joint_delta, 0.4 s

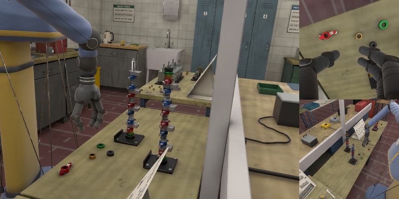R joints 88 85 -128 119 -54 -19 66, 424 -571 180, 1 -1 -100, 60 80 0, 42, tips 0 -33 176, 15 31 178, -15 32 179. Torso joints 907. Base. Camera 650 -1614 602, 2 96 -28, 100 -1 6

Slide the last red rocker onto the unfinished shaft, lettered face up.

R465515442446600507772499t500500500i500500500m500500500 B500500500
